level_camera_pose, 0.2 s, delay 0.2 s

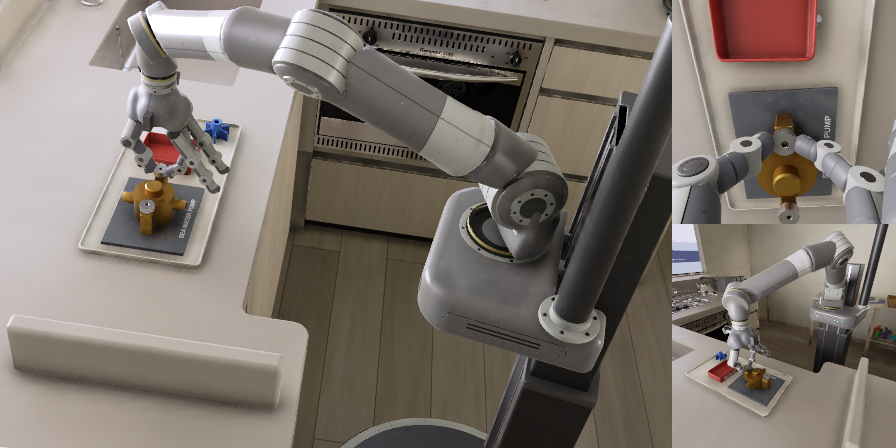R -208 1063 1334, 0 100 0, 98 0 -20, 18, tips 0 -21 175, 30 111 168, 0 20 177, -30 111 168. Camera 1150, 7 66 75, 99 -11 0
R448766583500600500598500480018t500500500i500500500m500500500r500500500

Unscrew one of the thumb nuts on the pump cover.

R448765584500600500577500564003t500526488i500497502m500458478r500494504
